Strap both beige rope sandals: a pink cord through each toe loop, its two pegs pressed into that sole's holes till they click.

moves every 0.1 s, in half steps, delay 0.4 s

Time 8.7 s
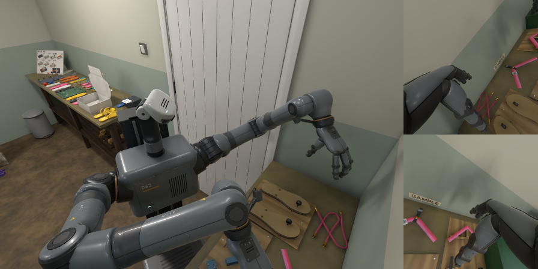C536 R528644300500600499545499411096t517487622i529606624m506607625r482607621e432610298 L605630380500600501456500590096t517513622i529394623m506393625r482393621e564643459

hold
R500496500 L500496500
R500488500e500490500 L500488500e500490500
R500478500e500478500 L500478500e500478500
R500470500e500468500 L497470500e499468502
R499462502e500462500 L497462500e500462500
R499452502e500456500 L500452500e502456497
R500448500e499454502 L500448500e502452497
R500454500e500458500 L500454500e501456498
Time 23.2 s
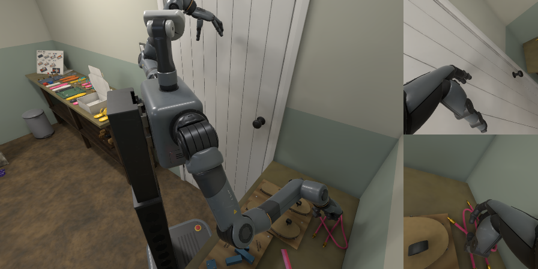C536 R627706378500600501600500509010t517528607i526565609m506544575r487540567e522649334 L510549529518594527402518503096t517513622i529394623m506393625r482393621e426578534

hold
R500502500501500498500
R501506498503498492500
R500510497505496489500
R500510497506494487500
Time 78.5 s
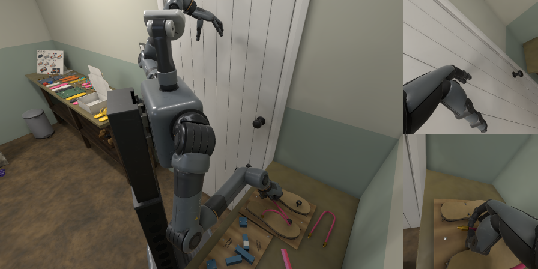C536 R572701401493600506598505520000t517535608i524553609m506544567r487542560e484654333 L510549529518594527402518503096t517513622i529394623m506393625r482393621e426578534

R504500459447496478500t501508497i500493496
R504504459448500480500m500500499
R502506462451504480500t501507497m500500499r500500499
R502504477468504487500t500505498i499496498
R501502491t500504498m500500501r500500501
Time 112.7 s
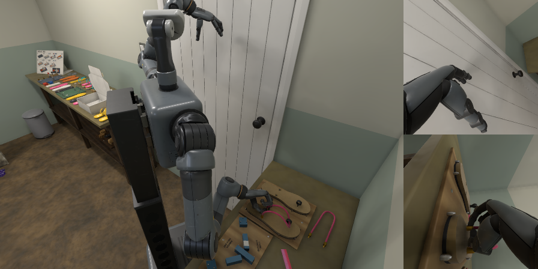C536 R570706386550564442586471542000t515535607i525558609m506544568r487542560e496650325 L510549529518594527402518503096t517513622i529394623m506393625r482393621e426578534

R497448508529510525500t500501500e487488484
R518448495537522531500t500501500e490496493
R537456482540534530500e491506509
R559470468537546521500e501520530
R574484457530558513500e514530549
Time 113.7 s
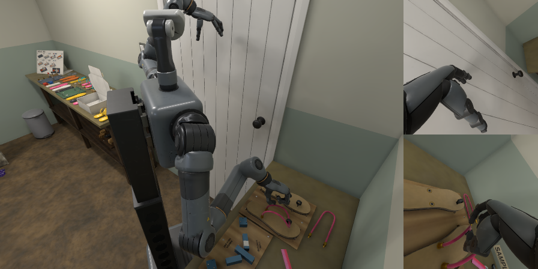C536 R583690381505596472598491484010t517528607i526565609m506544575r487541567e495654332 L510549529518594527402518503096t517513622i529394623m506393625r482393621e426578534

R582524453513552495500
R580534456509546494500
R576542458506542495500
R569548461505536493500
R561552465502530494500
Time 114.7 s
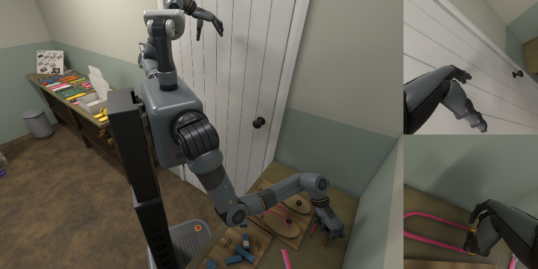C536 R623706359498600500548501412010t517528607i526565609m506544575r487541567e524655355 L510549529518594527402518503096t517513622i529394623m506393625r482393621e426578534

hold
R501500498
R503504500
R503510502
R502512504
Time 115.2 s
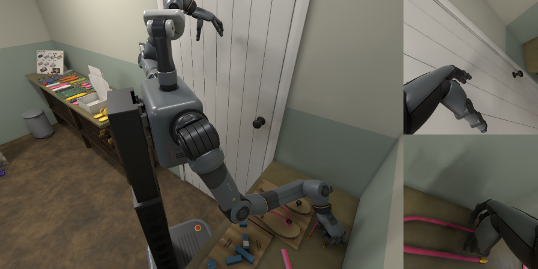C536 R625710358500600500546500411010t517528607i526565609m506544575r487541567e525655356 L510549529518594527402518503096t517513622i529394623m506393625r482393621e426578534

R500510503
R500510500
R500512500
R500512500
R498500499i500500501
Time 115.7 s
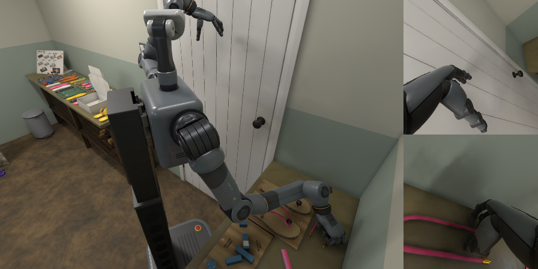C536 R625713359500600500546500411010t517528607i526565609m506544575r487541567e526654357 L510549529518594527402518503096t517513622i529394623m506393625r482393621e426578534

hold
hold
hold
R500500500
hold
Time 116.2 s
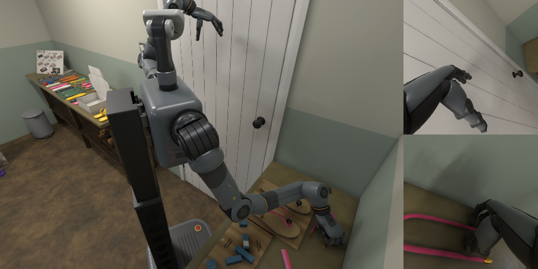C536 R625713359500600500546500411009t517528607i526564609m506544575r487541567e526654357 L510549529518594527402518503096t517513622i529394623m506393625r482393621e426578534

Rt500503500i500496500
Rt500504500i500495500
R503502500
Rt500503500i500495500
Ri500495500
Rt500502500
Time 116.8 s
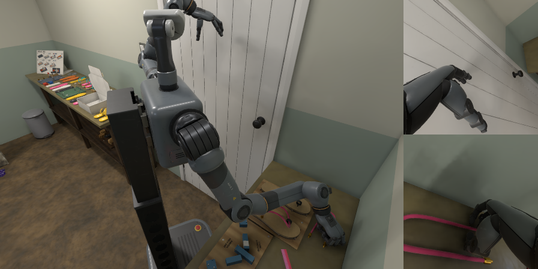C536 R625713358500600500546500411006t517530607i525561609m506544575r487541567e526654357 L510549529518594527402518503096t517513622i529394623m506393625r482393621e426578534

Rt500503500i500495500
Rt500503500i500495500
Rt500504500
Rt500504500i500495499
Rt500505500i500495499
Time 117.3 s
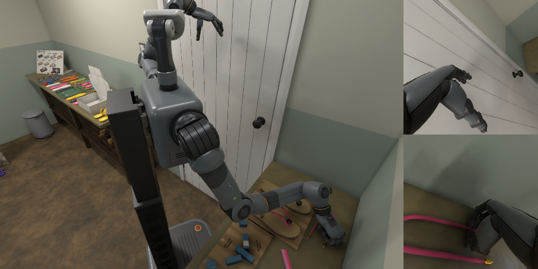C536 R626713358500600500546500411000t517534607i525555609m506544575r487541567e526654357 L510549529518594527402518503096t517513622i529394623m506393625r482393621e426578534

Rt500502499i500497499
Rt501505498i500495497m500499498r500500499
Rt501507496i500492495m500500497r500500497
R499494502t501508496
R500460507499500502500m500500497r500500497
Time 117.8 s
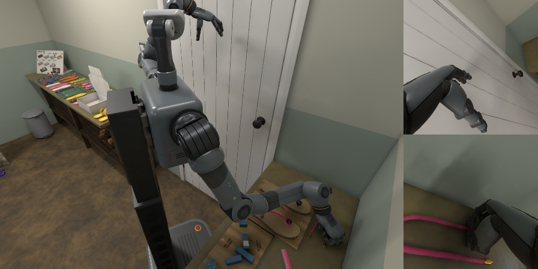C536 R626713359500600500546500411000t517535609i524553610m506544575r487541567e526654357 L510549529518594527402518503096t517513622i529394623m506393625r482393621e426578534

R500432517498500503500m500500497r500500497
R499436536494498505500m500500497
R499452558490496508500m500500497r500500497
R499470578489494509500m500500497r500500497
R498484589488494511500m500500497
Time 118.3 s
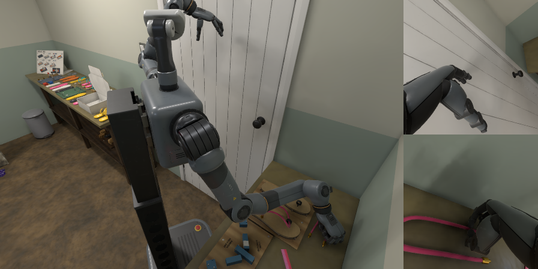C536 R626705360499600500546500411000t518535608i524552610m506544571r487541563e526654358 L510549529518594527402518503096t517513622i529394623m506393625r482393621e426578534

R497490595486494512500m500500497r500501497
R496492597486494512500m500500497
R494492596486492512500m500500497
R491494589488492511500m500501498r500501499
R486500576489494509500
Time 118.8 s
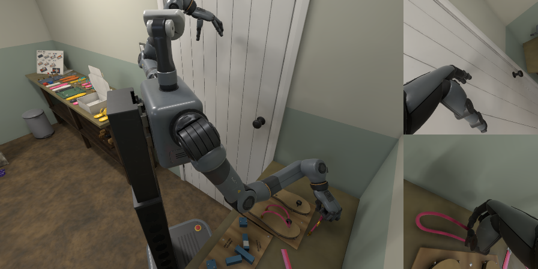C536 R625698378492599490550495414000t518535608i524552610m506544567r487541559e533651370 L510549529518594527402518503096t517513622i529394623m506393625r482393621e426578534

R479510561490496508500r500501499
R472518544493496507500
R470520528494496505500
R481514513
hold
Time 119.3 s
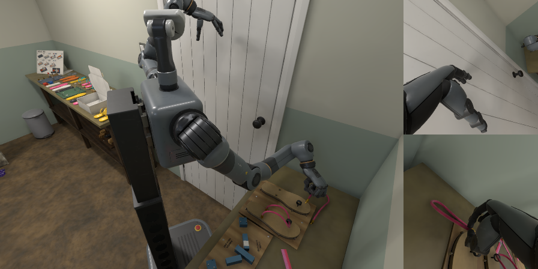C536 R621697403482595475556489418000t518535608i524552610m506545564r486542557e539643387 L510549529518594527402518503096t517513622i529394623m506393625r482393621e426578534

hold
hold
hold
R507496493482488512500
R514492488468478521500
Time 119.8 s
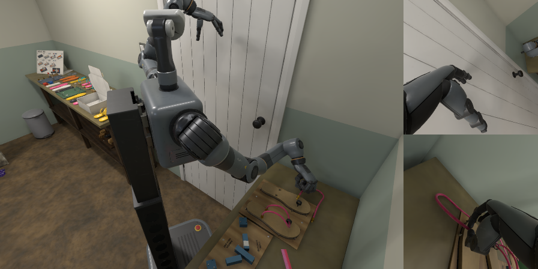C536 R617700407480594472558488419000t518535608i524552610m506545564r486543556e538643389 L510549529518594527402518503096t517513622i529394623m506393625r482393621e426578534

R512492494477484516500
R504498498
hold
hold
hold
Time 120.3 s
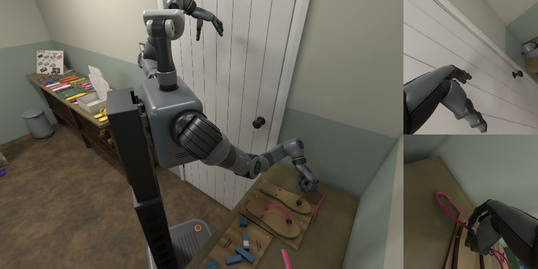C536 R618699405475587457567483427000t518535608i524552610m506545564r486543556e542638394 L510549529518594527402518503096t517513622i529394623m506393625r482393621e426578534

hold
hold
hold
R498500499
R495502494
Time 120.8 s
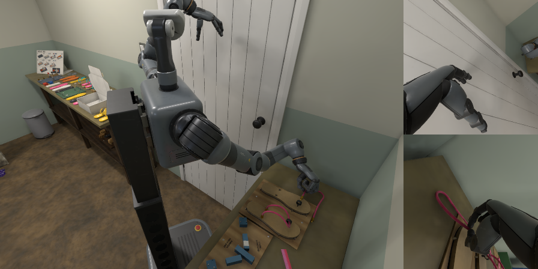C536 R618699404475586456567483428000t518535608i524552610m506545564r486543556e542638393 L510549529518594527402518503096t517513622i529394623m506393625r482393621e426578534

R492506487
R489508485
R488506486
R488506486
R486506485
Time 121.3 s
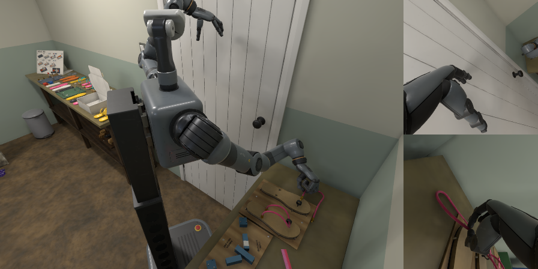C536 R618699404475586456567483428000t518535608i524552610m506545564r486543556e541640392 L510549529518594527402518503096t517513622i529394623m506393625r482393621e426578534

R484506484505500496500
R481506482512500494500
R481506479519500491500e463536448
R481506479525502486500e457538443
R479506478529502483500
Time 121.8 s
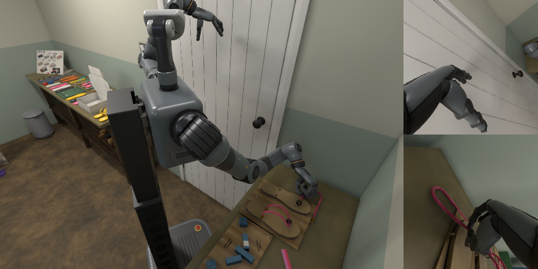C536 R614701400475586456567483428000t518535608i524552610m506545564r486543556e537646386 L510549529518594527402518503096t517513622i529394623m506393625r482393621e426578534

R481506479529500483500
R488502486517500490500
hold
Rt500507497
R500502500500500500500
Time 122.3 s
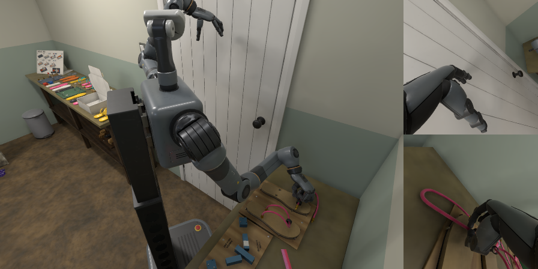C536 R609703395488597479566492425000t518535608i524552610m506545564r486543556e524656371 L510549529518594527402518503096t517513622i529394623m506393625r482393621e426578534

hold
Rt500506498i499494497
Rt500505498i500495497r500500501
R500500500t500501499i500501498m500499504r500499504
Rt500496500i501508499m500501507r500500507
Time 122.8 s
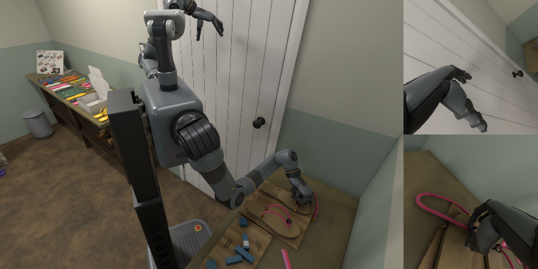C536 R608704394489598481566493425000t518535608i524552610m506545564r486543556e522656370 L510549529518594527402518503096t517513622i529394623m506393625r482393621e426578534

Rt500494500i501511499m500499509r500498509
Rt499493501i501510500m500499508
Rt499495500i500505500m500499505
Rt500498499
Rt500500499
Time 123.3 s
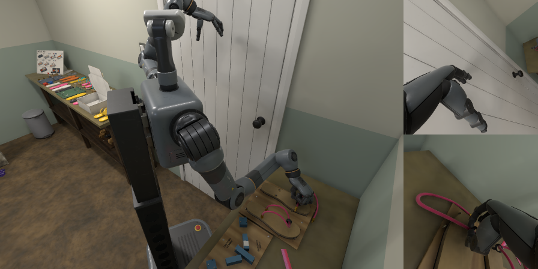C536 R608704394489598481566493425000t518534608i525557609m506545568r487542561e522656370 L510549529518594527402518503096t517513622i529394623m506393625r482393621e426578534

R500496500503500500500
R501490498508500496500
R501482498513498492500
R501474498517490490500e484506460
R501472496519476491500e483504437
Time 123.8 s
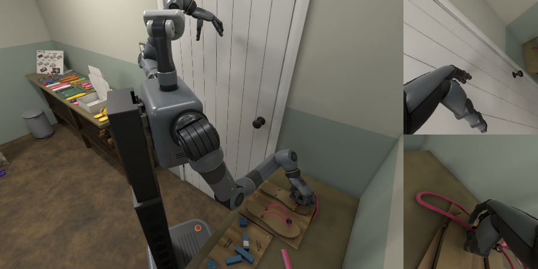C536 R608703394489598481566493425009t517529607i526564609m506544575r487540566e522656370 L510549529518594527402518503096t517513622i529394623m506393625r482393621e426578534

R501476496513458495500e472506439
R499482494506440499500e468504441
R499490494496426502500e477496428
R500496497490420500500e487486418
R500500497490418498500
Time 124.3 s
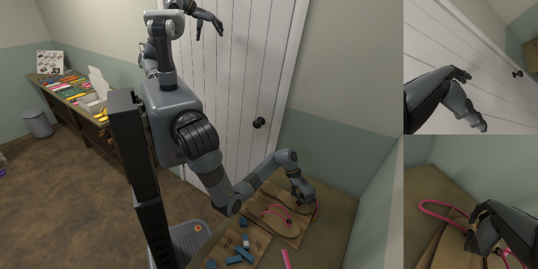C536 R609698394498600494575498434009t517529607i526564609m506544575r487540566e517658359 L510549529518594527402518503096t517513622i529394623m506393625r482393621e426578534

R498500496491416496500
R496498495490416493500
R496498495490418493500
R497498498493418493500e523438411
R497498498494416491500
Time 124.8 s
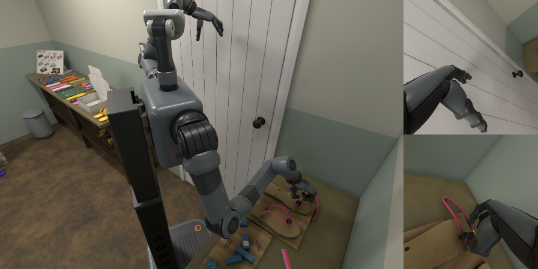C536 R609696393504599488600496501009t517529607i526564609m506544575r487540566e513654337 L510549529518594527402518503096t517513622i529394623m506393625r482393621e426578534

R497500498495416489500
R497500498500418490500
R495498497501426491500
R495498497501432491500
R499500494502446494500
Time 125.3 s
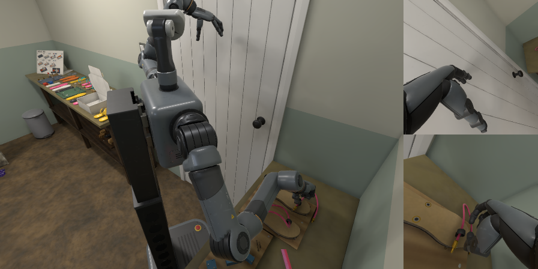C536 R608695393523597489568492573009t517529607i526564609m506544575r487540566e520636315 L510549529518594527402518503096t517513622i529394623m506393625r482393621e426578534

R504498491502462494500
R503498492501468496500e542442510
R502500494500470497500e520480509
R498498499502466497500
R494502498503452495500e487552508
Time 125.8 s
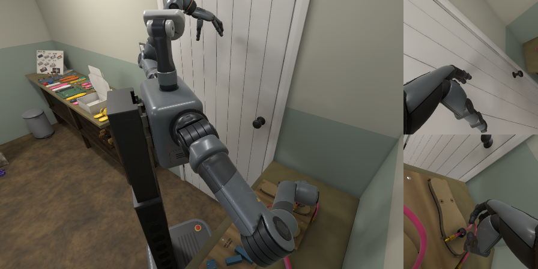C536 R607695393533594507512489599009t517529607i526564609m506544575r487541566e538608308 L510549529518594527402518503096t517513622i529394623m506393625r482393621e426578534

R493506495505438493500
R495518494506444495500
R500528497505456496500
R498524499501474498500
R498510499500492500500
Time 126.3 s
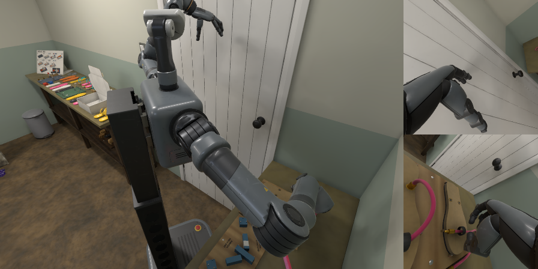C536 R606695392532592521474487596009t517529607i526564609m506544575r487541566e539613311 L510549529518594527402518503096t517513622i529394623m506393625r482393621e426578534

R498502499
R498500499500500500500
R500500500
hold
R500510497500506500500
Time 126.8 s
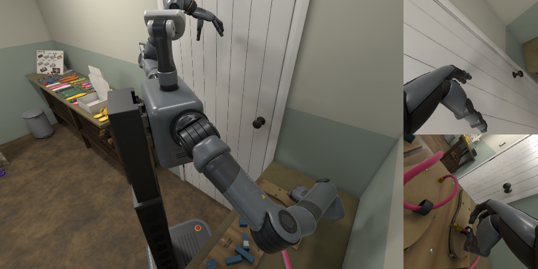C536 R605700392527591532449485585009t517529607i526564609m506544575r487541566e541619316 L510549529518594527402518503096t517513622i529394623m506393625r482393621e426578534

R498520496500514500500
R495524497500514500500
R497522498500510500500
R498516499
R500506500500502500500
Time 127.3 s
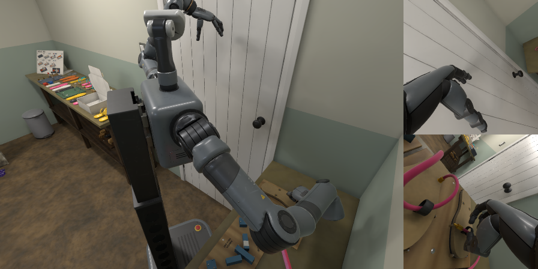C536 R605702391529591531453485587009t517529607i526564609m506544575r487541566e540620315 L510549529518594527402518503096t517513622i529394623m506393625r482393621e426578534

hold
hold
hold
hold
Rt500503500i500496500
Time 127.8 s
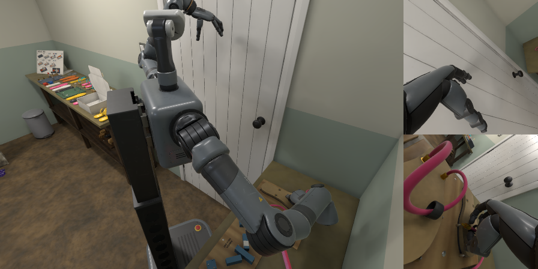C536 R605705391530591530457485589009t517529607i526564609m506544575r487540566e538621315 L510549529518594527402518503096t517513622i529394623m506393625r482393621e426578534

Rt500504500i499495500
Rt500504500
Ri499495500
Rt500502500i499495500
Rt500502500i499495500
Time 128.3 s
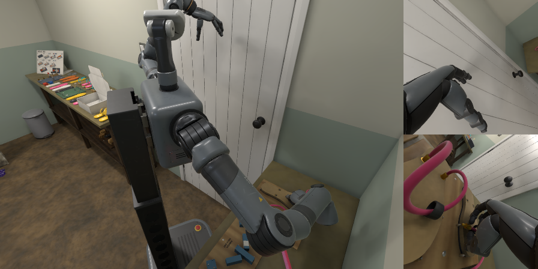C536 R605705391530591530457485589005t517531607i525561609m506544575r487541566e539621315 L510549529518594527402518503096t517513622i529394623m506393625r482393621e426578534

Rt500503500i499495500
Rt500501500i500498499
Rt501504498i500495497m500500498r500500498
Rt501505498i500495497m500500497r500500497
Rt501504498i500496498
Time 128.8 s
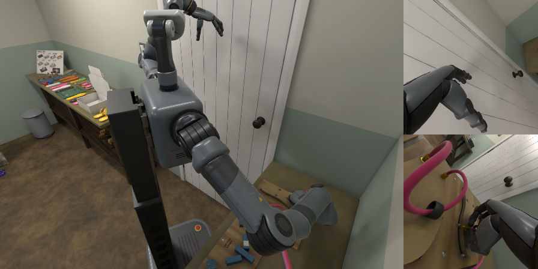C536 R605705391530591530457485589000t517534608i525554610m506544575r487541566e539621315 L510549529518594527402518503096t517513622i529394623m506393625r482393621e426578534

Rm500500497r500500497
Rt501504498i500496498m500500497r500500497
Rm500500497
Rm500500497r500500497
R497498498496504502500m500500497
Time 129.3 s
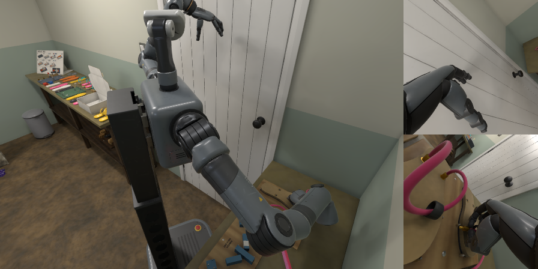C536 R605705391530591530457485589000t517535607i524553609m506544571r487541563e539621315 L510549529518594527402518503096t517513622i529394623m506393625r482393621e426578534

R486494492489518512500m500500497r500501497
R475490490485532519500m500500497
R470488494484540523500
R470488501487542522500t501505498i500495498m500501498r500501499
R474490509490548522500i500495497
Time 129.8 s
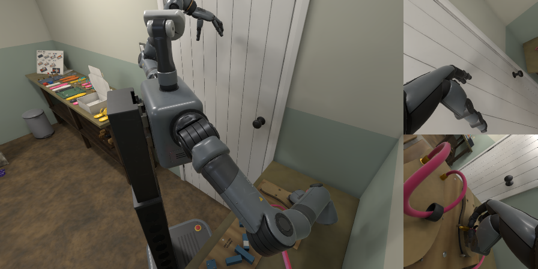C536 R603704390527594522467488593000t517535607i524553609m506544566r487541558e538619314 L510549529518594527402518503096t517513622i529394623m506393625r482393621e426578534

R476492517491552523500r500501499
R476492524494554523500t501506498m500500499e484506491
R476490527498556520500i499494497e467536491
R474490526501558520500
R472492527501554520500t501507497
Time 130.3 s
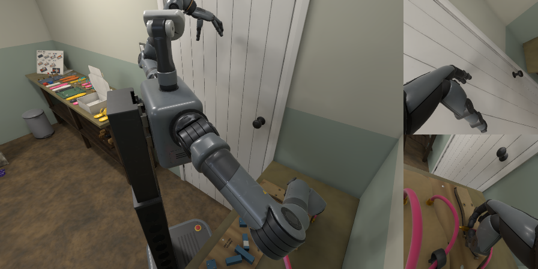C536 R595702390513599503507496600000t517535607i524552609m506545564r486542557e539609309 L510549529518594527402518503096t517513622i529394623m506393625r482393621e426578534

R467494533502548518500
R460494540502542514500
R450494548503538510500
R444494551504532508500
R443494553504530508500
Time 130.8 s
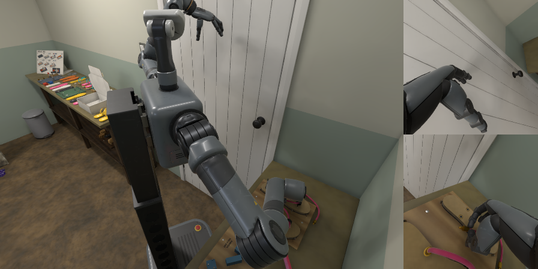C536 R586700399493600502558503582000t517536608i524552609m506545563r486543557e529621308 L510549529518594527402518503096t517513622i529394623m506393625r482393621e426578534

R442494555503530507500
R442496555503528507500
R442496555504528508500
R440496554505528506500
R440494554505526506500
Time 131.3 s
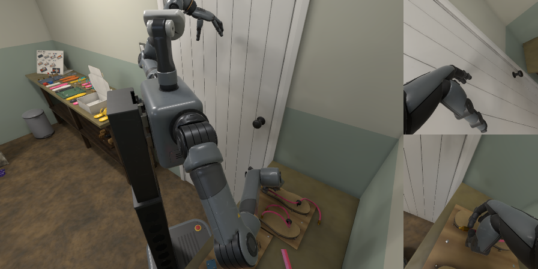C536 R571699413487599508578505563000t517536608i524552609m506545563r486543557e516638315 L510549529518594527402518503096t517513622i529394623m506393625r482393621e426578534

R443494550504522505500
R446494545503518502500
R448496539502514501500e470520533
R457498531502508501500
R477498518
